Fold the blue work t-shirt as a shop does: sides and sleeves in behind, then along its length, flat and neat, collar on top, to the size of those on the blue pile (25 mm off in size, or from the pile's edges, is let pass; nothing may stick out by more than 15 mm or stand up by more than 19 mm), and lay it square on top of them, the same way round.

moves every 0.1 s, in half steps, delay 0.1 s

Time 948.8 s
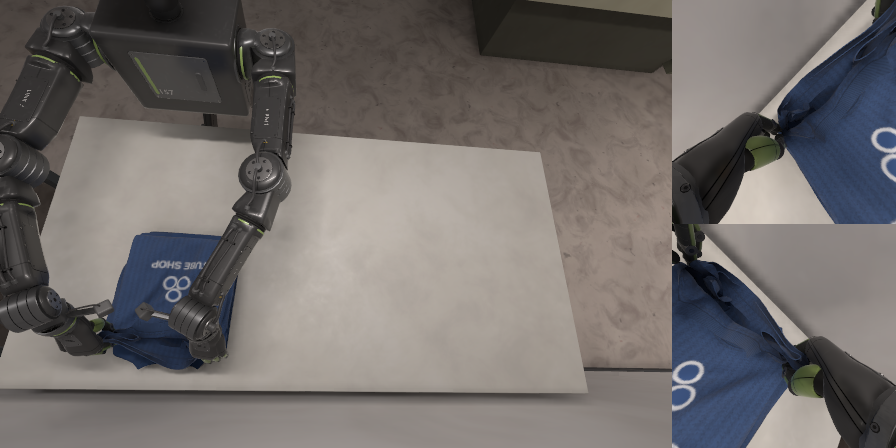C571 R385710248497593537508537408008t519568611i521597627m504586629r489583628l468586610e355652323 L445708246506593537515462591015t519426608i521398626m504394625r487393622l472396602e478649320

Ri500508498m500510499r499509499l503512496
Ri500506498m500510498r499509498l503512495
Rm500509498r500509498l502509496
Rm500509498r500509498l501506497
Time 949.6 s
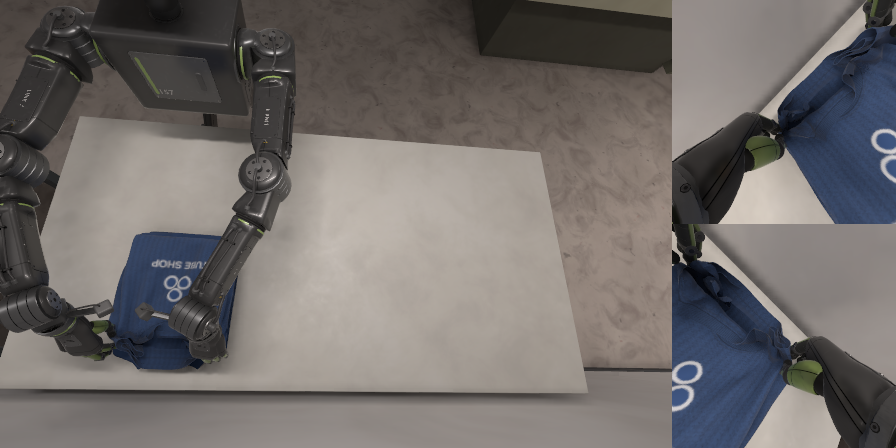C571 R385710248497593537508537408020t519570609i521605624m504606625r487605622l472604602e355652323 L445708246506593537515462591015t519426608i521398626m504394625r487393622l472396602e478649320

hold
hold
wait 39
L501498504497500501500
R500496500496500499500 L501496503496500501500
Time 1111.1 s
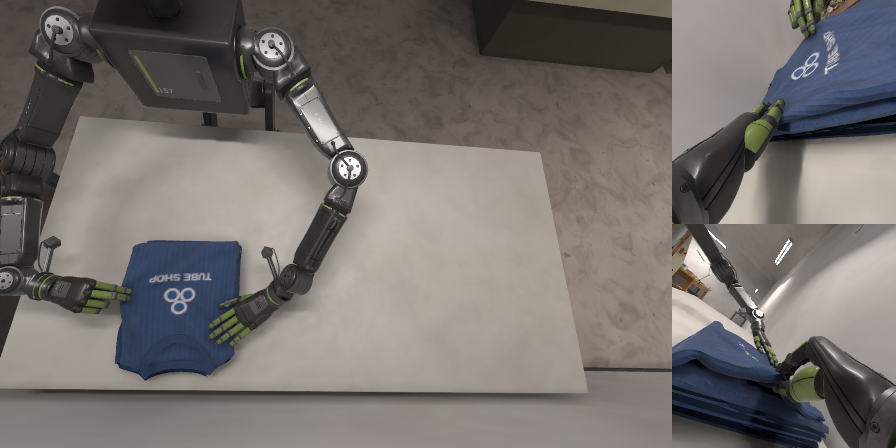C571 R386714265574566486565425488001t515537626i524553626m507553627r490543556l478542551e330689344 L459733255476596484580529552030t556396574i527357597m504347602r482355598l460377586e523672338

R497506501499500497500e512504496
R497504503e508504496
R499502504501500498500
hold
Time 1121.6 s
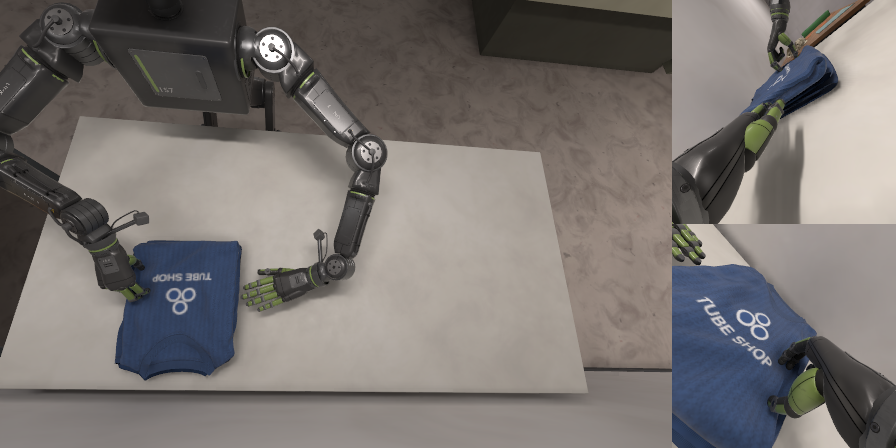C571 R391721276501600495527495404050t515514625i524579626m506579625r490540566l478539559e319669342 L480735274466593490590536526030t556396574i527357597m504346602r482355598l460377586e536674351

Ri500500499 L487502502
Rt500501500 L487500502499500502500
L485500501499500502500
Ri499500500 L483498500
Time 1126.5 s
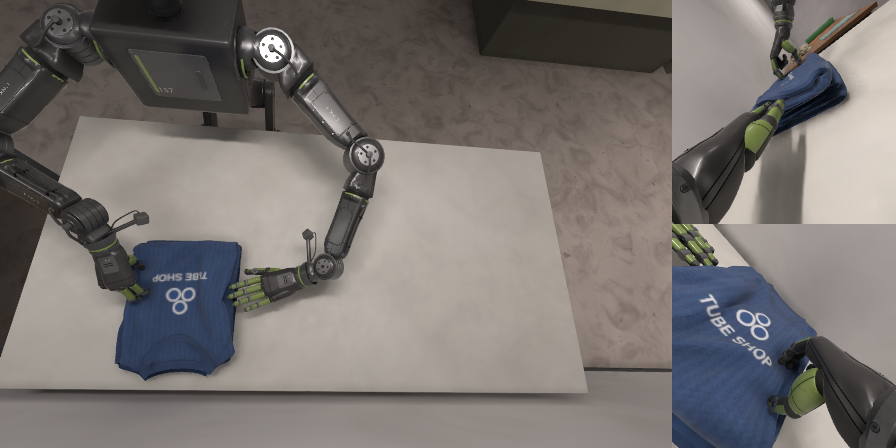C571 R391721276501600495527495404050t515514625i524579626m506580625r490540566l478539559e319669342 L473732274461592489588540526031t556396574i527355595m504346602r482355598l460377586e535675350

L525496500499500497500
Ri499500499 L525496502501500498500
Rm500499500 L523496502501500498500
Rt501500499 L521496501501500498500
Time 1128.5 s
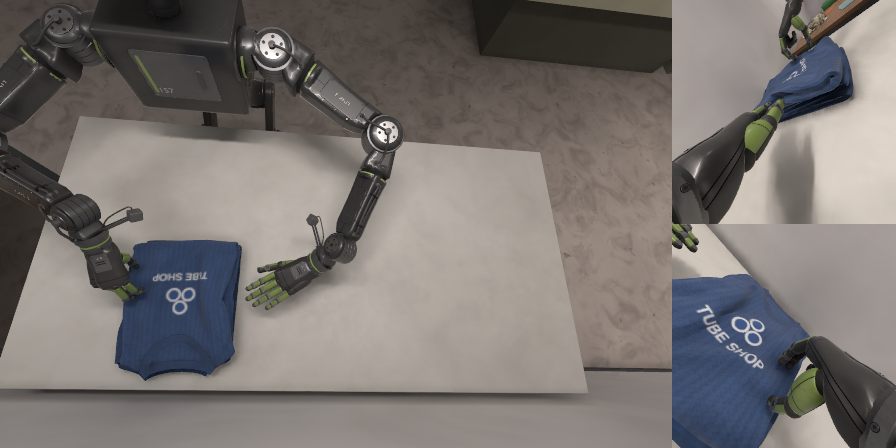C571 R390713276501600495526495404049t515515625i524579626m506579626r490540566l478539559e318666342 L483723277475596487584528546031t556396574i527355595m504346602r482355598l460377586e545664359

R494476500500498500500 L490466503505480491500
R492478499502496501500 L489466502508476490500
R484478497502492501500 L483462500510472491500
R477478494502490501500 L473462497512468491500
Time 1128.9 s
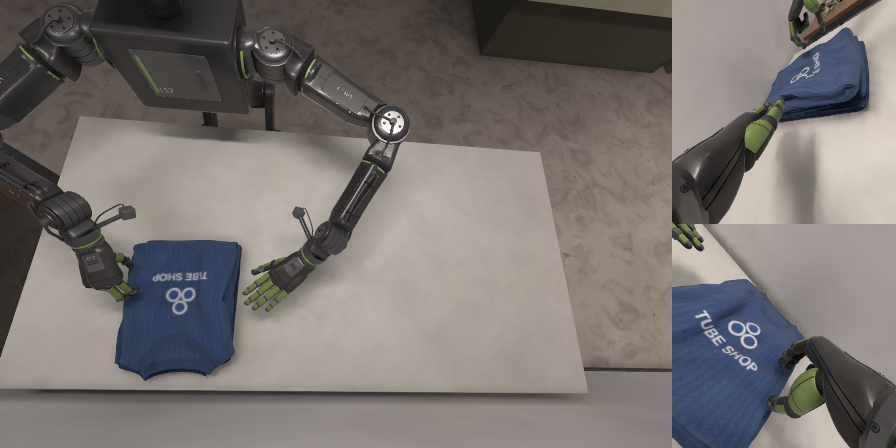C571 R389709275501600496530496405049t515515625i524579626m506579626r490540566l478539559e317663343 L481716278484598489576519562031t556396574i527355595m504346602r482355598l460377586e546656359

R468478493502490501500 L464460494511468493500
R465478492502490501500e483478511 L460460492509468493500e480458467
R461480490502490501500 L459460490510470491500
R459480490502490501500 L458460487509472493500
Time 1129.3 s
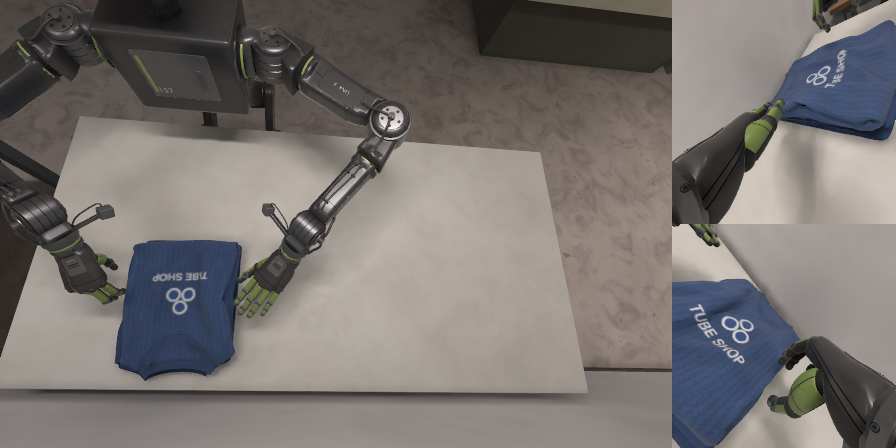C571 R381704273501600497537497407049t515515625i524579626m506579626r490540566l478539559e313659345 L474708276493600493560510579031t556396574i527355595m504346602r482355598l460377586e542647353

R458484492504492501500 L460464488509472493500
R462484493502492501500 L460466488508474494500
R467486492502492501500 L464470489506480496500
R472488494 L471474492506484496500
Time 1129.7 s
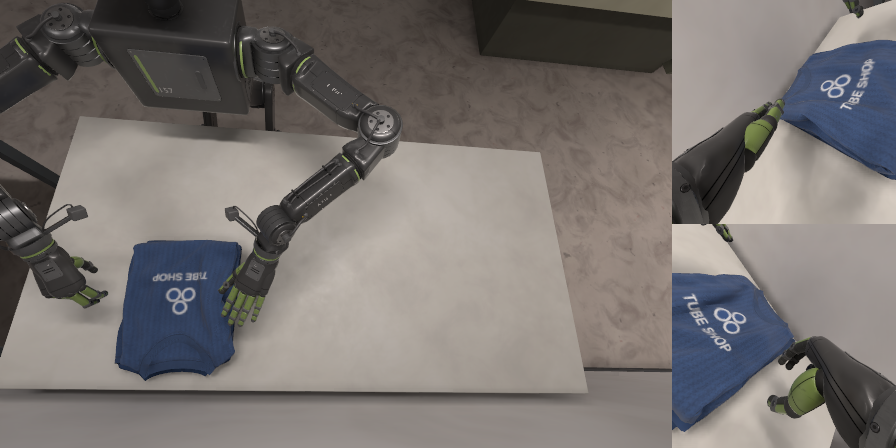C571 R373701271500600500543500410049t515515625i524579626m506579626r490540566l478539559e310657348 L465701273499600498544502590031t556396574i527355595m504346602r482355598l460377586e535642345

R484492498500498500500 L482482496503490497500
hold
hold
hold
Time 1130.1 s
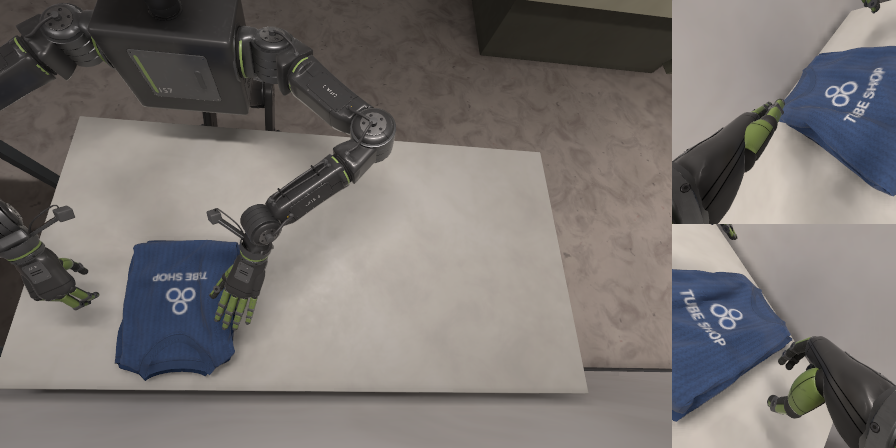C571 R371701270500600500544500410049t515515625i524579626m506579626r490540566l478539559e309657349 L463699272500600500540500592031t556396574i527355595m504346602r482355598l460377586e533641342

hold
Li500502502l499498497
Lt510507505i499506507m500502502r500502501
Lt522532521i499516516m501513511r501521515l500504504
Lt513562538i498524520m502529519r504571519l506541519
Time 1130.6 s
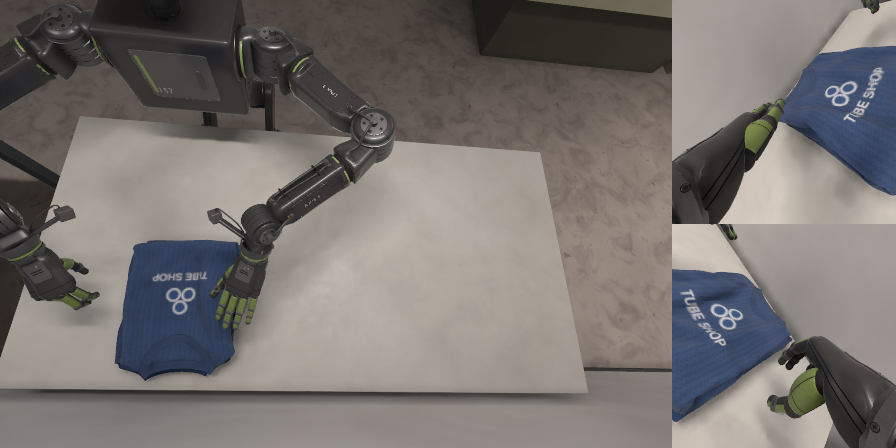C571 R371701270500600500544500410049t515515625i524579626m506579626r490540566l478539559e310657349 L463699272500600500540500591032t562401577i526359600m504348604r483357600l460377586e533641342

Lt479584544i498531520m502535518r507597484l515575502
Lt442584529i498522512m501532511r506574455l517573467
Lt447556511i499513506r504531452l505540458
Lt471527499l505509475
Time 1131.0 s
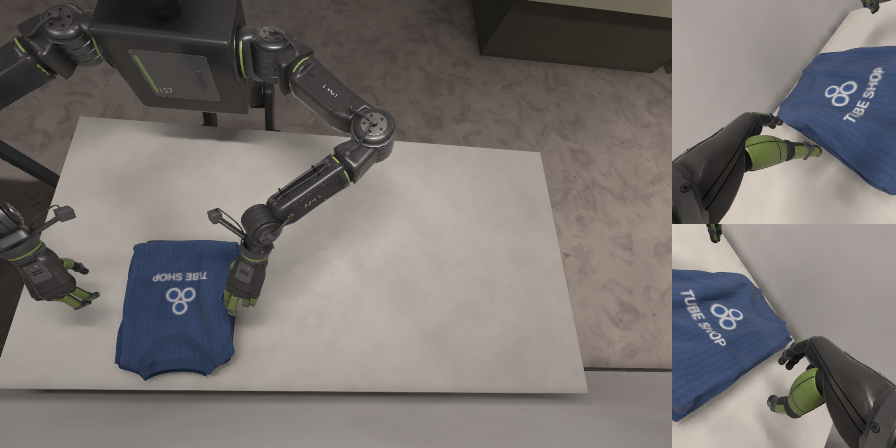C571 R371701270500600500544500410049t515515625i524579626m506579626r490540566l478539559e310657349 L463699272500600500540500591090t537495626i524391623m506389625r490458580l473461577e533641342

Lt490510497r500500493l504500493
Lt495504498m500501500r500500498l502499496
Lr500500499l502499496
hold
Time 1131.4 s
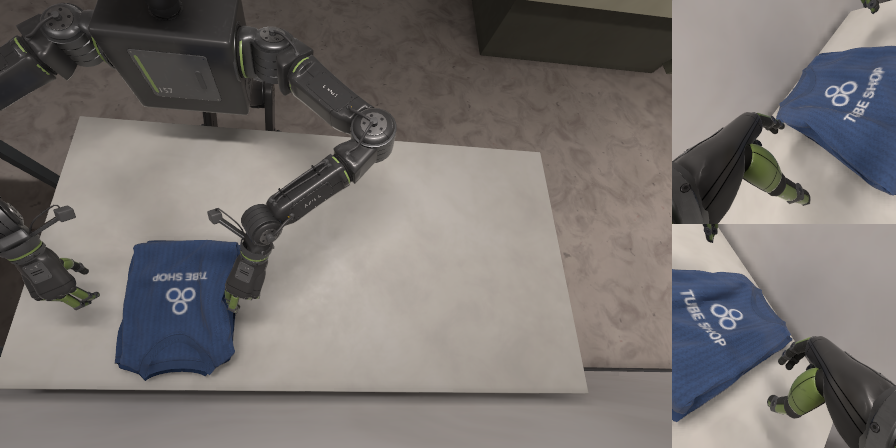C571 R371701270500600500544500410049t515515625i524579626m506579626r490540566l478539559e310657349 L463699272500600500540500591096t517512623i524394624m506393625r490460567l478462561e533641342

hold
hold
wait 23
R501496496496496499500t500505500i500494500m500494500 L497498501497506501500t500484502i500514501m500510500
R503496492493492495500 L494498500494510504500t500481502i500516501m500512500
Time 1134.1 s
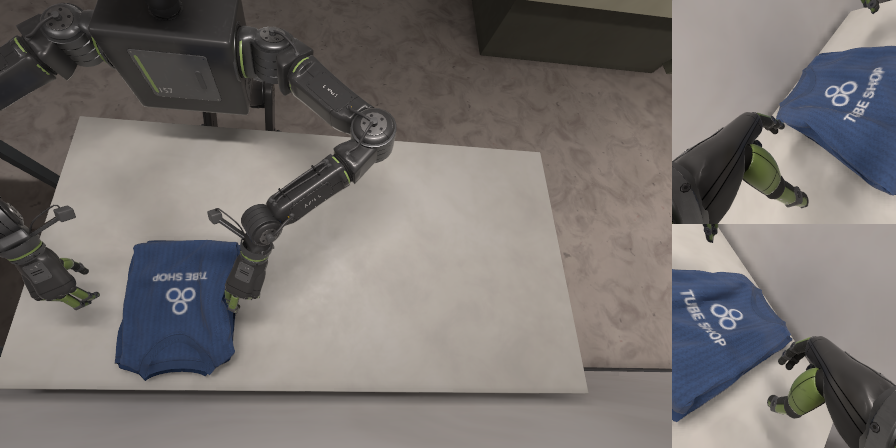C571 R371700270501600499545499411047t515516625i524578626m506578626r490540566l478539559e310657349 L463699272500600499542501591096t515509623i524398625m506396625r490460566l479461560e533641343

R504498489490490492500t500501500i500499500m500499500 L492498499494514504500t500484501i500513500m500512500
R503500486488490492500t500507499i500496499m500497499r500500499 L492498499494516504500t500488500i500512500m500512500
R503500484488490492500t500502500i500499500m500499500r499500500 L490498499492518506500t500487500i500513500m500512500
R506500483486488491500i500499500r499500500 L488498498491520507500t500493500i500513500m500512500e503502503
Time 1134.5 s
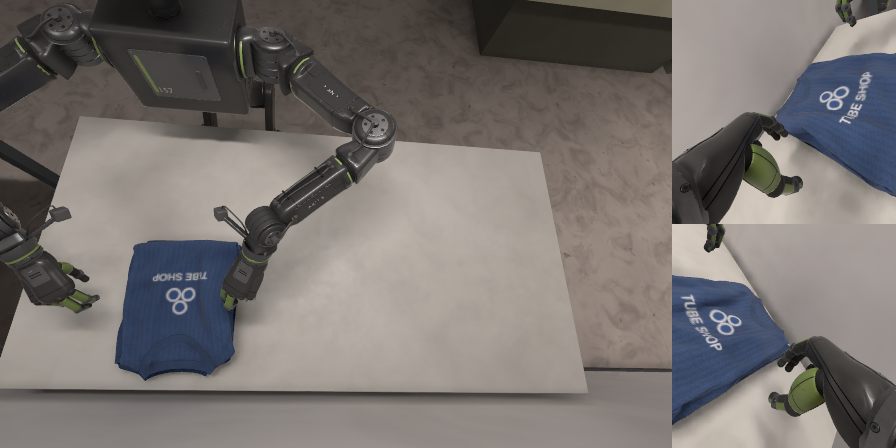C571 R372701266507599491551489415036t515522624i524573625m506573625r490540566l478539559e309659350 L461699271496600494553507585058t515488624i524418625m506413625r490460566l479461560e534643343

R506500483484486490500r500500501 L489498496491520507500t500496500i500505500m500512500e505508504
R506500483484486490500t500499500r501500500 L489498496489522507500t500498500i500504500m500505500e502512501
R507500481485486488500 L488498498488524509500t500497500m500505500
R509504482483484488500 L488500498490524509500t500497500
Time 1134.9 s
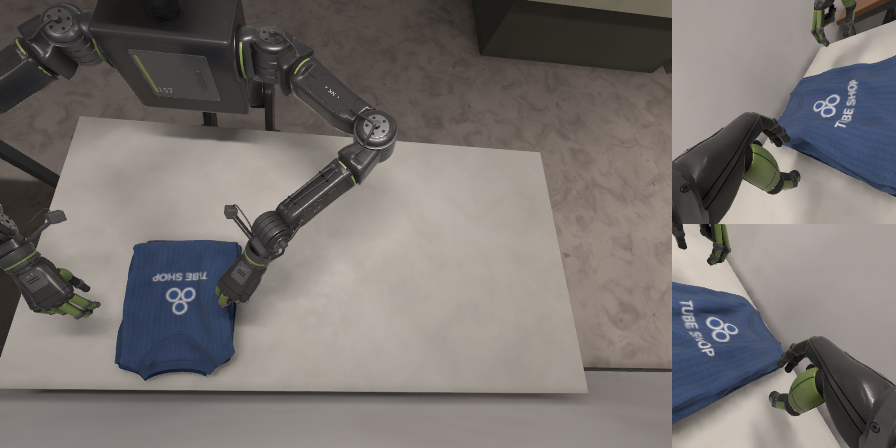C571 R374701261516597481559476423038t515520625i524574626m506573626r490540566l478539559e309663351 L458699270488599488566516574044t515483624i524425625m506423625r490460566l479461560e535645344

R509500480481484487500 L488498498491524507500t500495499i500503499m500504499r500500499
R509502480483486488500 L490500499489524507500t499500500i500500501m500501500r500500499
R507504479486486486500 L491500497490526509500t499500500i500499500r499500500
R507506479486488486500 L491502497493524513500t500501500r500500501
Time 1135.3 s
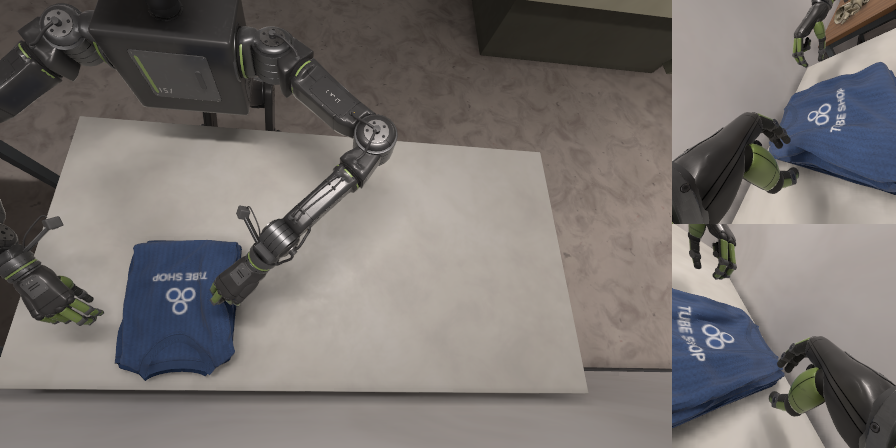C571 R376702256528592472564460434038t515520625i524574626m506573626r491540566l478539559e311669350 L455699269480597485577525559040t515481624i524426626m506426625r490460566l479461559e535650344

R509508480488488485500 L491504497493524513500
R509510480488488485500 L491506497494524511500
R511510481488488487500 L491506497494524511500
R510512482488488487500 L490508499493522513500
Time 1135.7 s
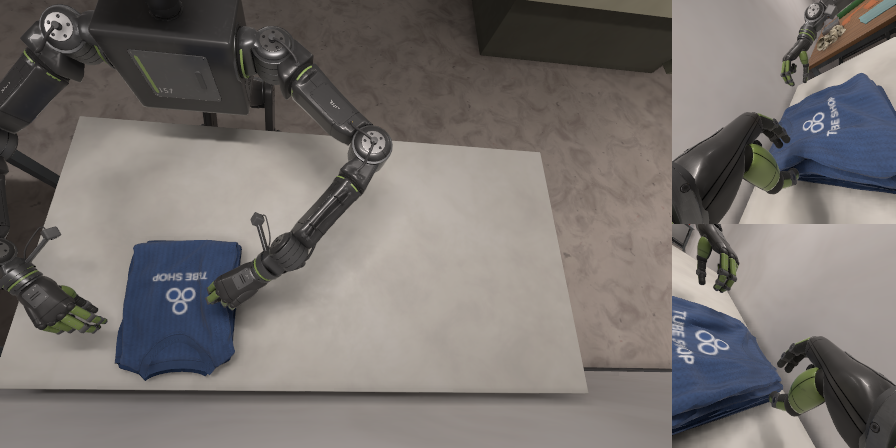C571 R378704251540585467565448444038t515520625i524574626m506573626r491540566l478539559e317678348 L452701268468594486583535543040t515481624i524426625m506426625r490460566l479461560e534659343

R510512484489488488500 L492508499494520511500
R510512484491490490500 L494508500495520509500
R509510486491490490500 L494508498495518509500
R508510488491490490500 L494510498495516509500
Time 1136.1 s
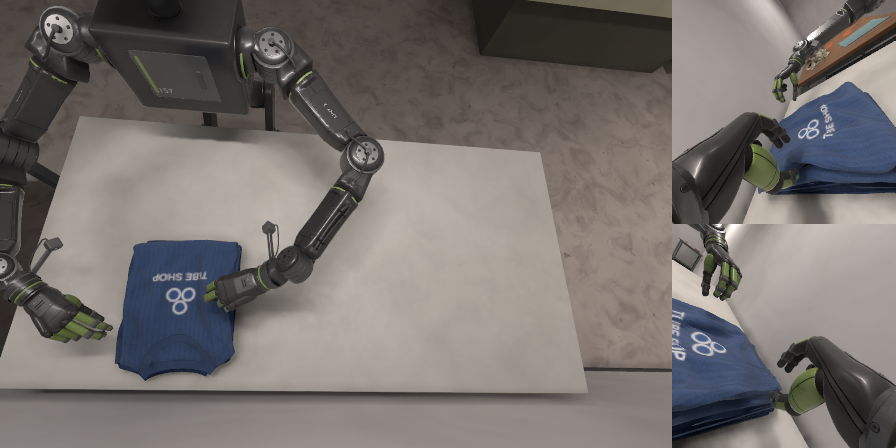C571 R381707247551579465564438454038t515520625i524574626m506573626r491540566l478539559e324684345 L450703267459590487586543529040t515481624i524425625m506426625r490460566l479461560e530666342

R508510488493492491500 L494508500495514507500
R507506492494494494500 L496504501496512505500
R503502497 L497502501
hold
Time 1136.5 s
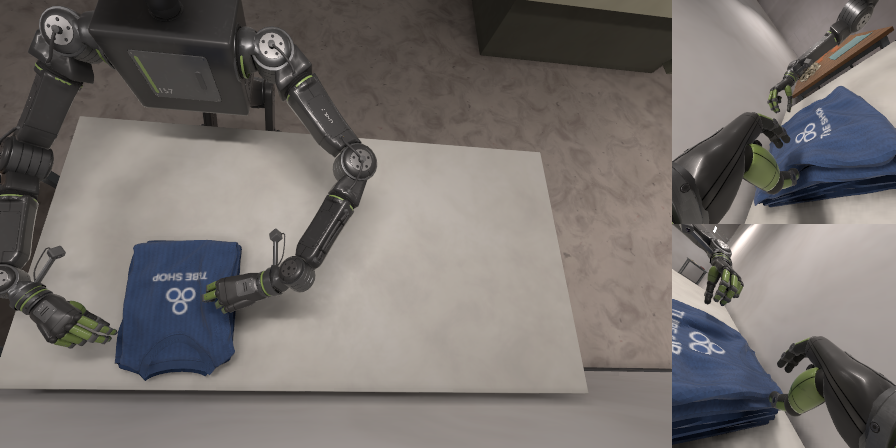C571 R382709245556575464563433460038t515520625i524574626m506573626r491540566l478539559e330687343 L449704266454588489586547520040t515481624i524425625m506426625r490460566l479461560e527670340

L499498502500500500500
hold
hold
R504502499 L497502501
R508506496 L495506502
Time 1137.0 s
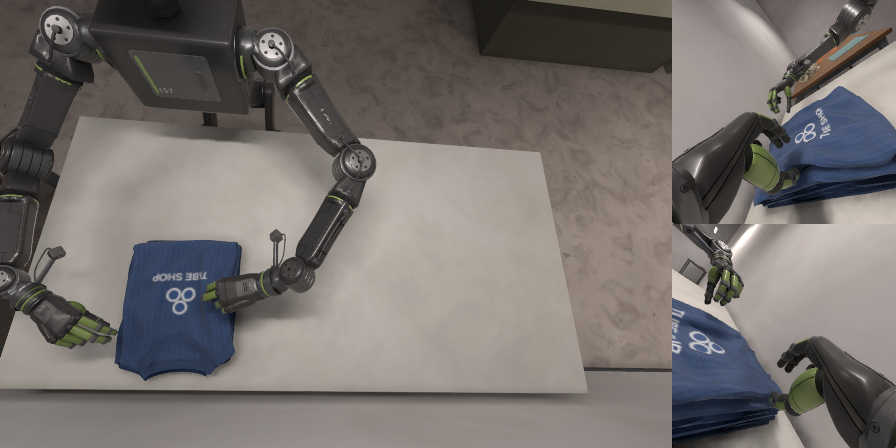C571 R383709244556575464563433460038t515520625i524574626m506573626r491540566l478539559e330687343 L449705266454588489586547520040t515481624i524425625m506426625r490460566l479461560e527670340

R512508496 L493512502499500502500
R512508496 L491514501e491506495
R512510496 L489516500499500502500e489506494
R513510494 L490514499
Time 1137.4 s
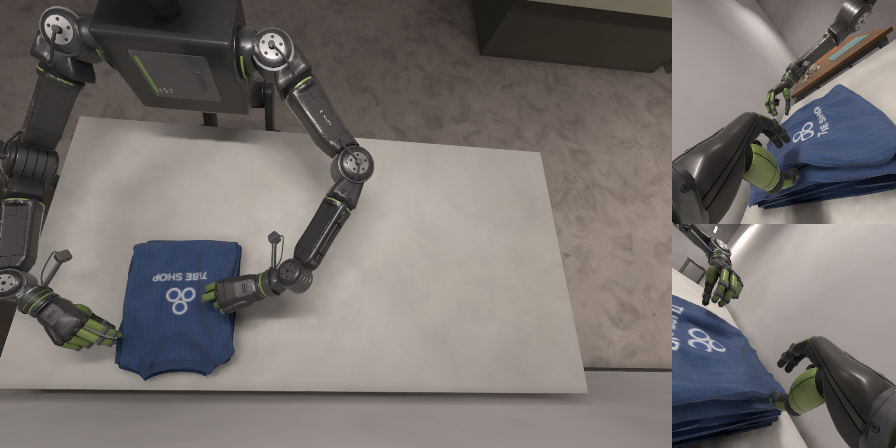C571 R385712243556575464563433460038t515520625i524574626m506573626r491540566l478539559e334687341 L447708266453588489585548520040t515481624i524425625m506426625r490460566l479461560e526672340

R515512495 L489518500499500502500
R515512495 L489518500
R513510494 L491516501499500502500
R512508496 L492512499499500502500
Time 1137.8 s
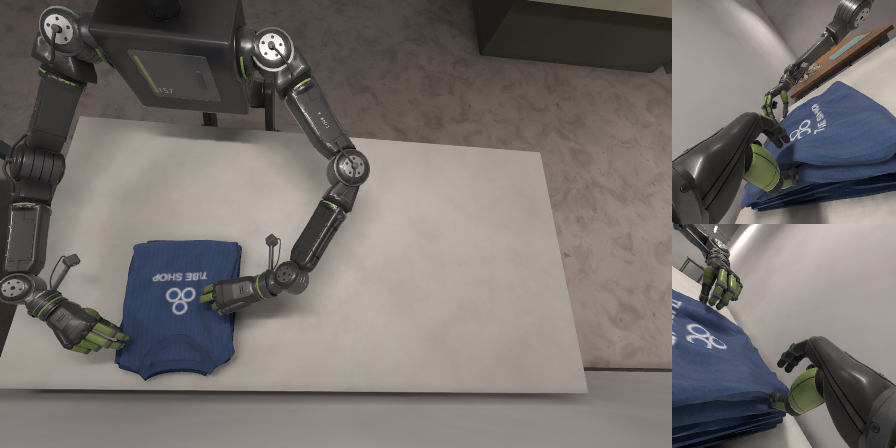C571 R388715241556575464563433460038t515520625i524574626m506573626r491540566l478539559e338688339 L445712265452587489585549520040t515481624i524425625m506426625r490460566l479461560e524674339

R510508497 L492512499
R510506497 L493510502
R504502499
hold
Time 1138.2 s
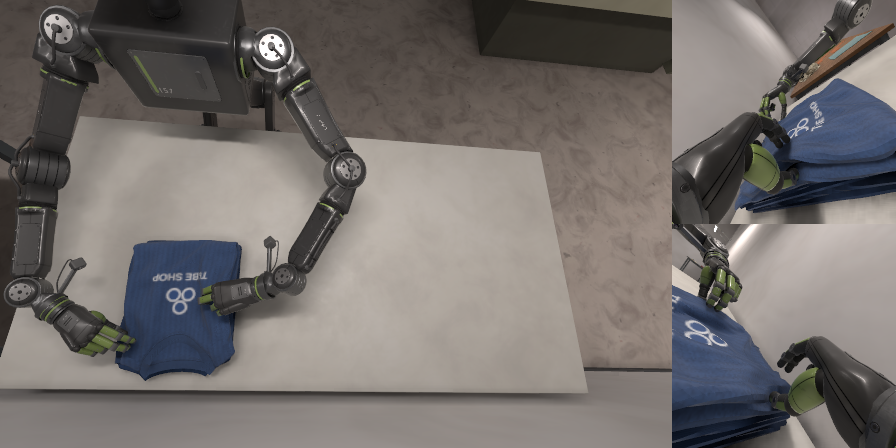C571 R390717240556575464563433460038t515520625i524574626m506573626r491540566l478539559e341688338 L443715265452587489584550520040t515481624i524425625m506426625r490460566l479461560e522676339

hold
L499498502
Rt500506500i500494500m500495500 Lt500496500i500504500m500505500
Rm500494500 Lt500495500
Rt500506500i500494500m500494500 Li500504500m500505500
Rt500505500i500494500m500494500 Lt500496500i500504500m500505500
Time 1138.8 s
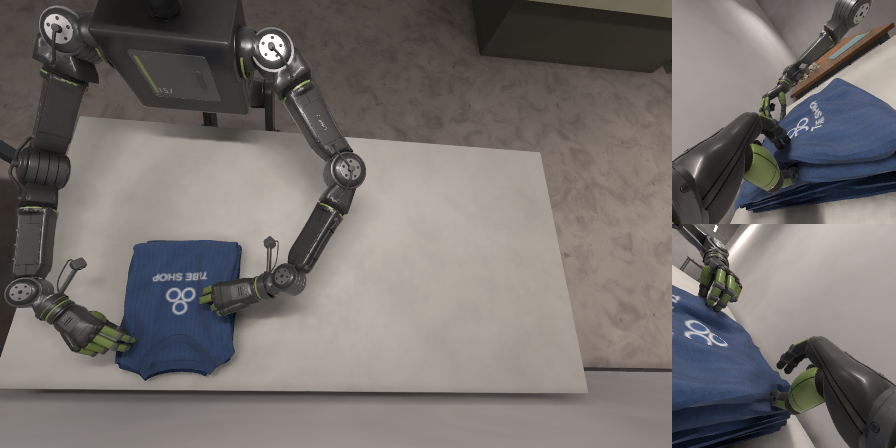C571 R390717240556575464563433460028t515525625i524568626m506569626r491540566l478539559e341688338 L443715265452587489585550520033t515477624i524429625m506430625r490460566l479461560e522676339

Rt500505500i500494500m500494500 L499496502499500502500m500505500
Rt500505500i500493500m500494500 Lt500497500i500504500m500505500
Rt500505500i500493500m500494500 Lt500497500i500504500m500505500
R499498502t500505500i500493500m500494500 Lt500496500i500504500m500505500
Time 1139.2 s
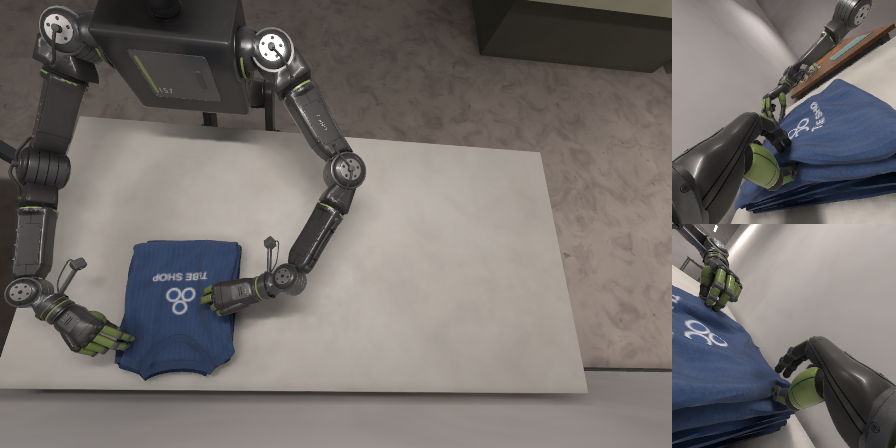C571 R390717240556575464563433460015t515531625i524561626m506561626r491540566l478539559e341688338 L443714265451586488584550520024t515474624i524433625m506436625r490460566l479461560e522676339

Rt500506499i500493499m500494499 Li500504500m500505500
Rt499506499i500493499m500494499 Lt500496500i500504500m500505500
Rt499505500i500494500m500494500 Lt500496500i500504500m500505500
Ri500495500m500495500 Lt500496500i500504500m500505500
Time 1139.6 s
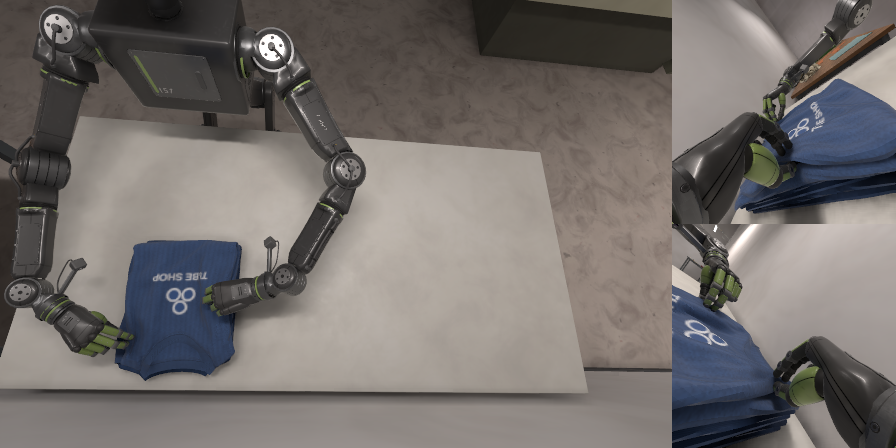C571 R390717240556575464563433460000t515538624i524552625m506554625r491540566l478539559e341687338 L443714265451586488584550520014t515470624i524438625m506442626r490460566l479461560e522676339

Rt500504500i499495499m500495500 Lt500496500i500504500m500505500
Rt500506500m500495500 Lt499496500i500504500m500506499
Rt500506500 Lt499496500i500504500m500506499
Rt501507499 Lt500495500i500504500m500506499
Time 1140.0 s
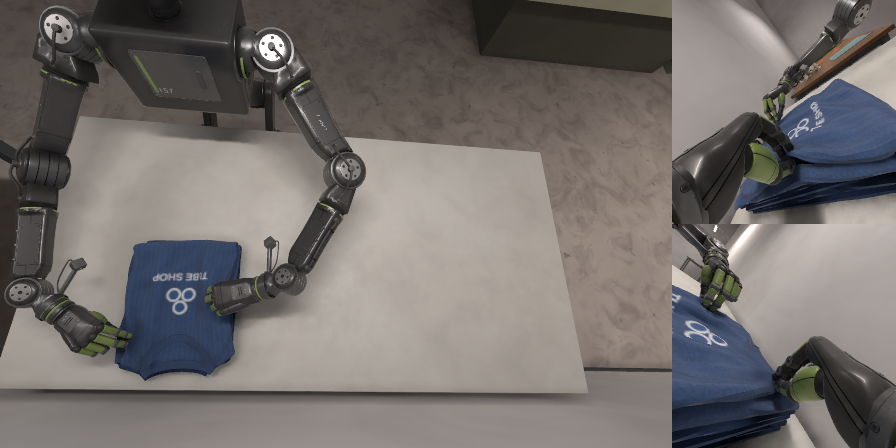C571 R390717240556575464563433460000t514540625i524548625m507549626r491540566l478539559e341687338 L443714265451586488584550520005t515466625i524443625m506448626r490460566l479461560e522676339

Rt501506498i499498499m500497498 Lt500494500i500505500
Rt501510496i499495498m499494497r500500498l501500499 Lt500493499i500505500
Rt501514495i498493498m499492496r500500497l501500497 Lt500497499i500506500
Rt501514495m499492496 Li499507499m500503499
